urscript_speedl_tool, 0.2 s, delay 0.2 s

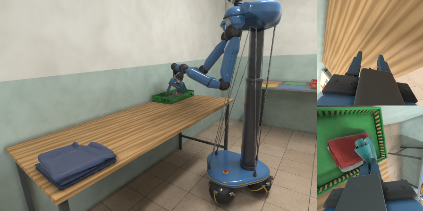R 223 315 2196, 28 83 49, 57 -55 61, 10. L 73 304 1476, -48 87 12, 84 49 -21, 44. Base. Camera 505, -1 26 97, 100 5 0

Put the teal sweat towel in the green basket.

speedl(in_tool([0.002, -0.073, 0.020, -0.03, -0.01, -0.01]), a=5) # right
rq_move(239) # right
speedl(in_tool([0.000, 0.000, 0.000, 0.00, 0.00, 0.00]), a=5) # left
rq_move(136) # left
set_base([0.000, 0.000, 0.00])
